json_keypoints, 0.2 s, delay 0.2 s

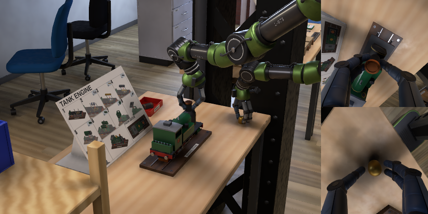R 471 -299 874, -11 9 -99, -78 62 14, 42, tips 0 -30 146, 12 29 147, -12 29 147. L 612 -54 1004, 14 5 -99, -91 -38 -15, 17, tips 0 18 145, 12 -17 146, -12 -17 146. Base. Camera -82 1416 1756, 44 -79 -42, -88 -48 -2
{"right": {"points": [484.2, -309.0, 992.5, 494.9, -317.8, 869.4, 447.0, -279.8, 878.0], "thumb": [0.0, -29.8, 145.7], "index": [11.5, 28.8, 146.9], "middle": [-11.5, 29.4, 147.1]}, "left": {"points": [595.6, -59.5, 1122.9, 595.2, -60.9, 1001.5, 629.2, -46.8, 1006.9], "thumb": [0.0, 17.7, 144.9], "index": [11.5, -16.7, 146.2], "middle": [-11.5, -16.6, 146.0]}, "base": [0.0, 0.0, 0.000]}

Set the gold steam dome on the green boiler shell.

{"right": {"points": [484.5, -309.0, 992.5, 495.0, -317.6, 869.4, 447.5, -280.0, 877.9], "thumb": [0.0, -29.8, 146.1], "index": [11.5, 28.7, 147.0], "middle": [-11.5, 29.3, 147.1]}, "left": {"points": [597.3, -42.5, 1123.4, 603.1, -45.3, 1003.1, 621.6, -56.9, 1006.3], "thumb": [0.0, 2.0, 138.3], "index": [11.5, -5.0, 141.7], "middle": [-11.5, -5.7, 142.2]}}
